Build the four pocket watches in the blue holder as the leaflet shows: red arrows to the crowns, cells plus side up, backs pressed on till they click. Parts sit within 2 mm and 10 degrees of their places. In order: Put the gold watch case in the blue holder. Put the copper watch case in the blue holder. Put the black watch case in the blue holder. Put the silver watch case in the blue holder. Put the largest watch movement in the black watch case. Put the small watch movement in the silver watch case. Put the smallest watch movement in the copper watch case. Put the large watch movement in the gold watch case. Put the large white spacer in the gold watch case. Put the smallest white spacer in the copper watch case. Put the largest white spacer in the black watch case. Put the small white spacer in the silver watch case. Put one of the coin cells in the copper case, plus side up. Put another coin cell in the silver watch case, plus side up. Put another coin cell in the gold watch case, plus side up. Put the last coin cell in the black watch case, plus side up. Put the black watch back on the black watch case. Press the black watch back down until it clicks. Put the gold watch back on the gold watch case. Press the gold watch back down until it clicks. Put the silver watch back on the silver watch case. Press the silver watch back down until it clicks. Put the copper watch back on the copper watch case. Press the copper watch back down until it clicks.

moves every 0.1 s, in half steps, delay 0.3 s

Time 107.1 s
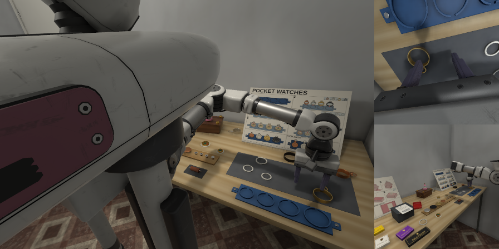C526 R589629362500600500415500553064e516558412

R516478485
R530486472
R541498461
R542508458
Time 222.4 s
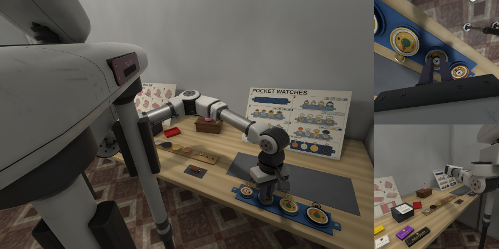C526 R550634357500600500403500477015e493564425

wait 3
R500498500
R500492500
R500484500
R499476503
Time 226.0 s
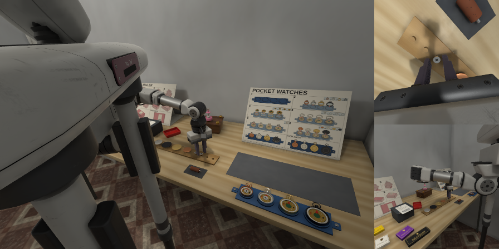C526 R500634429500600500408500461026e421561471

hold
hold
hold
hold
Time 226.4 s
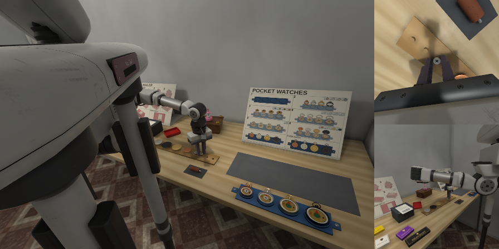C526 R500634429500600500408500461015e422561471

hold
R500486500
R501470497
R514454482
R530450461
R554464433
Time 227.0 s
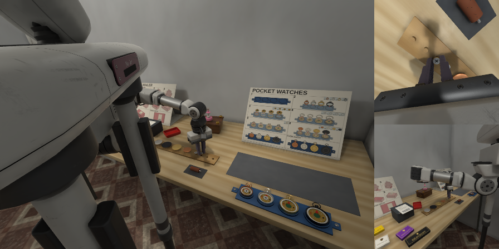C526 R500631428500600500408500461015e421560471

R573482410
R585494395
R586498393
R586500393
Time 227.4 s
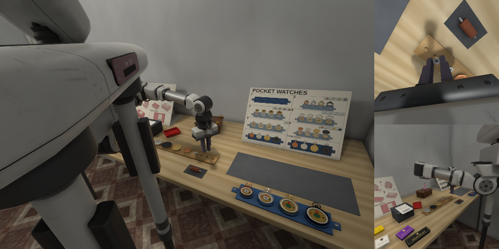C526 R510624416500600500408500461015e437556467

R586500393
R588502392
R588502392
R588500392
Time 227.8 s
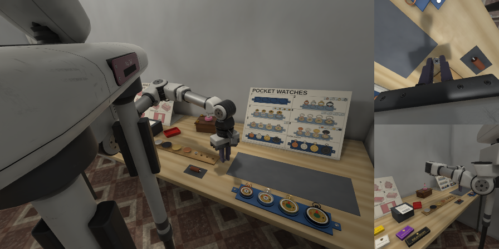C526 R528624393499600500408500461015e464556455

R586500393
R586502393
R586502395
R579508404
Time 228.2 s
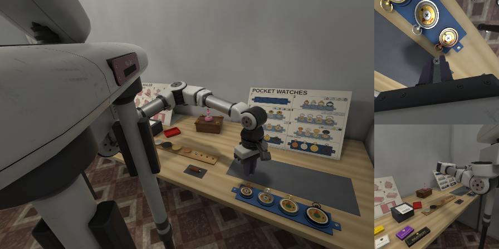C526 R546624371499600500408499461015e485558436

R567516417
R544526447
R523528476
R509520496
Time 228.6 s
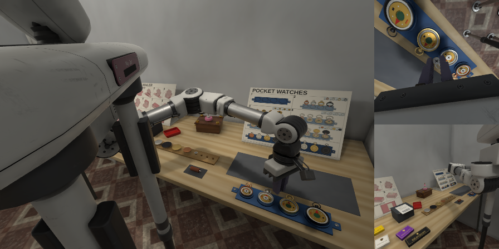C526 R562625350499600500408499461015e498561413

R503510501
hold
hold
hold
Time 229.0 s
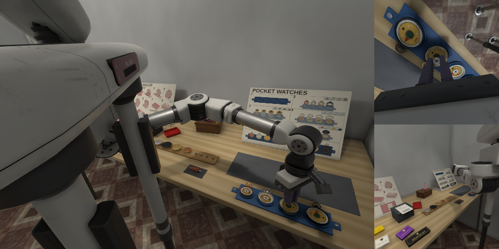C526 R565629347500600500408500461015e500564409

R501506502
R499510503
R499514503
R500514500
R500514500
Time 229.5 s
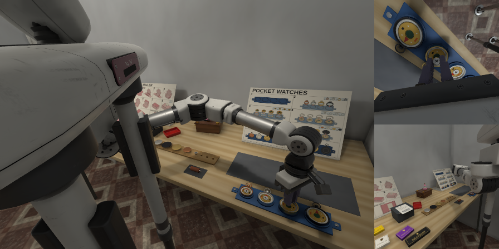C526 R565630347500600500408500461015e500565409

R500512500
R500510500
R500506500500500500510
R500502500500500500505
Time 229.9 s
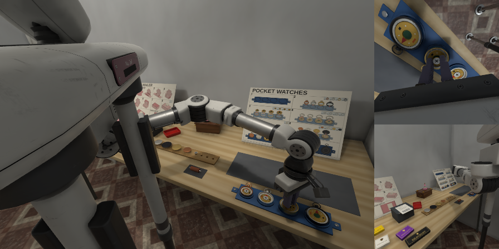C526 R565633347500600500408500461015e500566409

hold
hold
hold
hold
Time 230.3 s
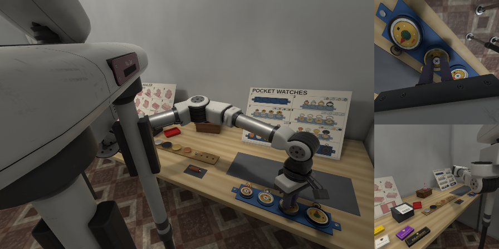C526 R565634347500600500408500461016e500566409

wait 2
R500498500
R500492500
R499484498
R498478501
R487466516
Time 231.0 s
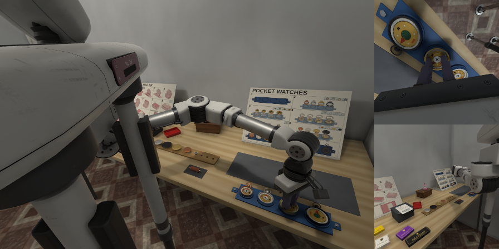C526 R565633347500600500408500461020e500566409

R473458536500500500506
R451466561
R430482582
R419494597
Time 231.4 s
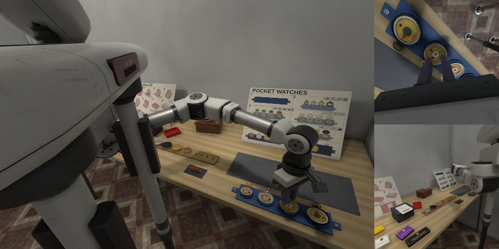C526 R562627351500600500408500461020e498562414

R416498600
R414500601
R414500601
R414500601
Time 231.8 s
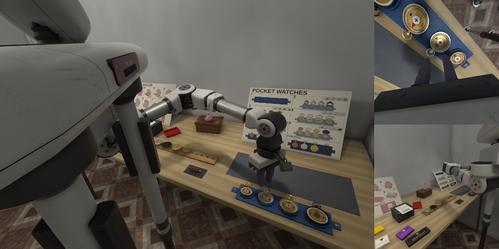C526 R547624369501600500408501461026e486558435

R414500601
R414502601e393498573
R414500601e384502567
R417500602
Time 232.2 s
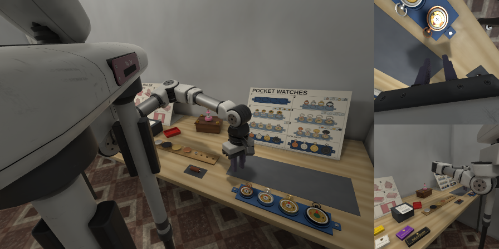C526 R529624390501600500408501461026e466556454

R417500602
R416502600
R417502598
R424510588
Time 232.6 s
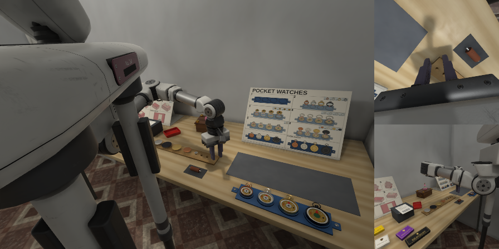C526 R511624411501600500408501461026e441556466

R438518573
R461526545
R482526522
R494518507
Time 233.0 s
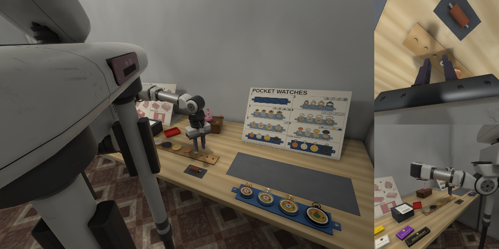C526 R495626429500600500408500461026e416557471

R499508503
hold
hold
hold
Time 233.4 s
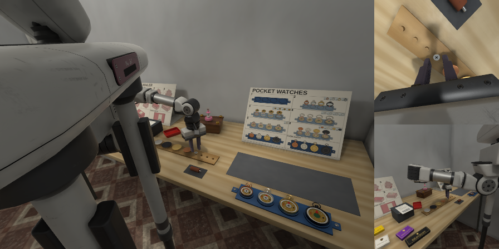C526 R493630432500600500408500461026e413559471

R500506500
R500512500
R500516500
R500518500
R502514499
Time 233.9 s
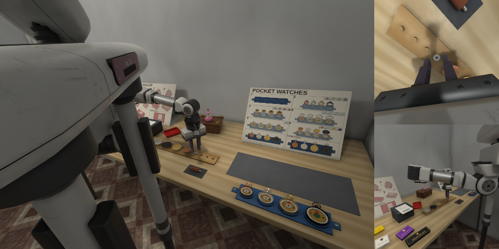C526 R493631432500600500408500461026e413559471

R502510499500500500486
hold
hold
hold
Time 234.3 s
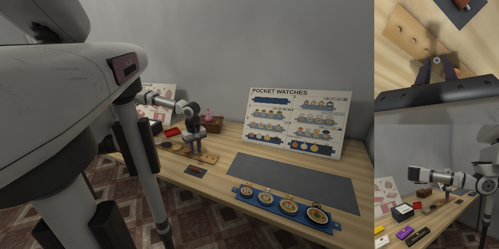C526 R493634432500600500408500461026e413561471

hold
hold
R500486500
R501470497
R513454484
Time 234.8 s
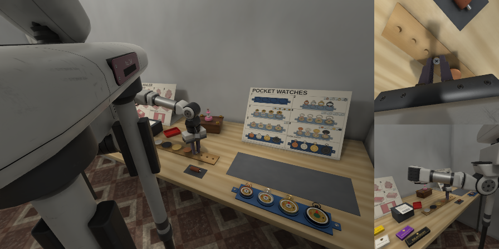C526 R493634432500600500408500461015e414561471

R528450468
R555462443
R577480420
R587492403
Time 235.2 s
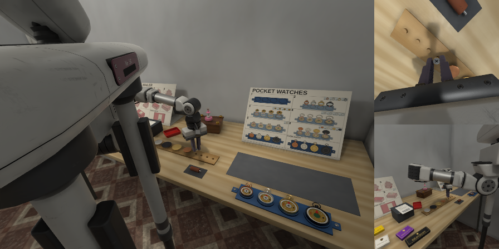C526 R496626429500600500408500461015e417557470

R590498400
R590500400
R593500401
R593500401
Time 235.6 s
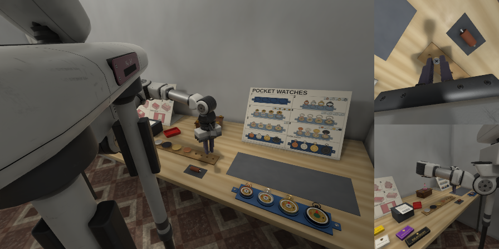C526 R513623410499600500408500461015e443555465

R590500400
R590500400
R593500401
R593502401
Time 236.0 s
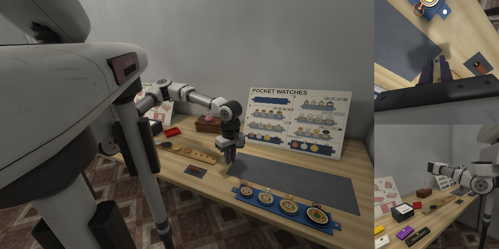C526 R532623389499600500408499461015e469556452

R593502401
R593502401
R594500403
R596500402501500497500
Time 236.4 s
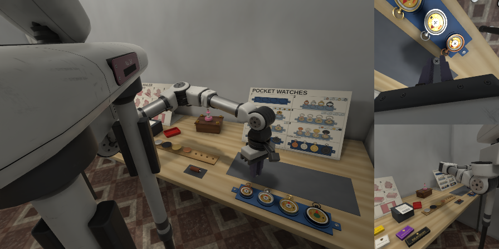C526 R551623368499600500408499461015e488558432

R594502403
R585510412
R571518428
R545528455
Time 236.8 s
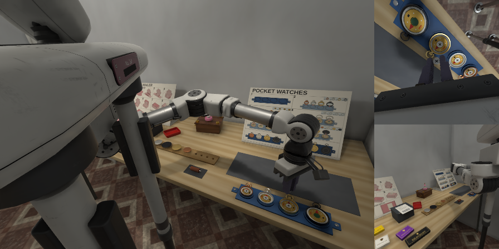C526 R571623347499600500408499461015e501562404

R523530481
R510522498
hold
hold
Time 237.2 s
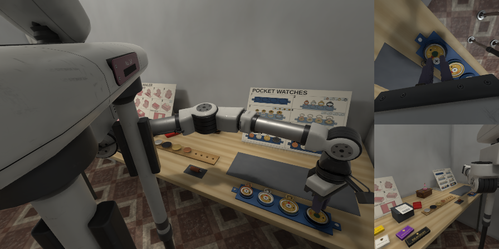C526 R581628336500600500408500461015e505567385

R501500502
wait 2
R499506503
R499512503
R499516503
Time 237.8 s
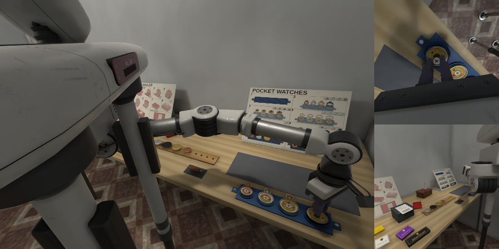C526 R581629337500600500408500461015e505568384

R500516500
R500514500
R500512500
R500508500
